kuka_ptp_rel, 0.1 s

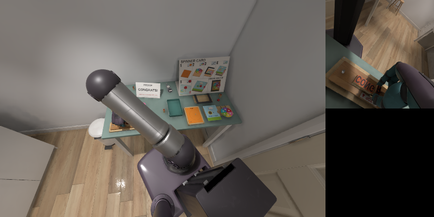R joints -27 54 -18 88 -145 -68 18, 465 151 52, 13 -6 -99, -89 43 -15, 7, tips 15 32 124, 15 62 125, 6 45 62, -10 42 56, -22 42 51. Torso joints 720. Base. Head -32 56. Camera 3 117 794, 47 -30 -83, -53 -85 0

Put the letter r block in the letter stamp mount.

PTP_REL {A1 0.18, A2 0.04, A3 0.16, A4 0.09, A5 0.19, A6 0.03, A7 -0.29}
GRIP(0.0)
